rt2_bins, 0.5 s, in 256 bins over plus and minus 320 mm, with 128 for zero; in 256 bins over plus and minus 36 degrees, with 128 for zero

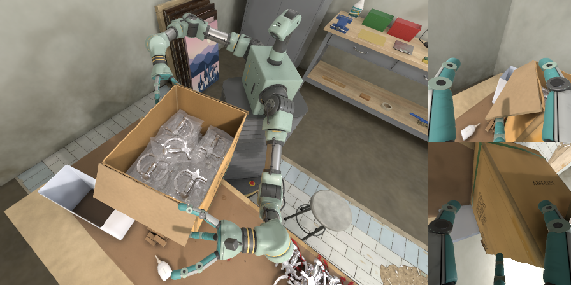R 518 72 306, -14 78 -61, -60 42 67, 142, tips 0 -82 147, 71 41 147, -71 41 147. L 468 676 389, 98 -17 -6, -8 -70 71, 142, tips 0 82 147, 71 -41 147, -71 -41 147. Camera 459 769 940, -16 -56 -81, -99 13 11

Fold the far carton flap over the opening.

0 116 115 154 139 111 132 0 128 128 128 128 128 128 128 128 128 139 137 154 130 141 131 0 128 128 128 128 128 128 128 128 128
